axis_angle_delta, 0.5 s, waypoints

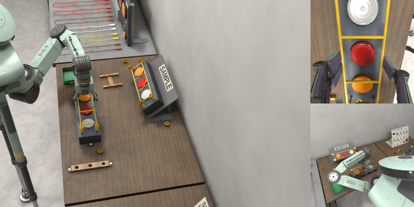R 467 -156 110, 0 0 -100, -94 35 0, 76. Base. Camera -49 -1414 1423, 43 58 -70, 83 -55 6

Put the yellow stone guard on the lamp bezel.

position: 0.0 0.0 -2.0; rotation: 0.13 -0.49 0.86 0.4; gripper: 6.8
base: 0.0 0.0 0.0
